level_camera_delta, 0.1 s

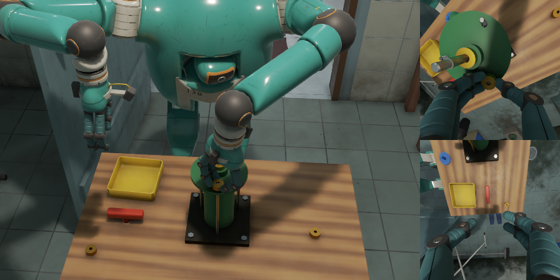R -235 745 839, 0 100 -1, -9 -1 -100, 46, tips 0 -32 146, 12 31 147, -12 31 147. L 15 849 789, -11 99 11, 73 15 -67, 15, tips 0 16 144, 12 -16 146, -12 -16 146. Base. Camera 1049, 0 67 74, 100 1 0

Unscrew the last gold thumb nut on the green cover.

R500500500500500500501t500500500i500501500m500500500 L502500501500440500486t500478490i500518493m500518492 B500500500
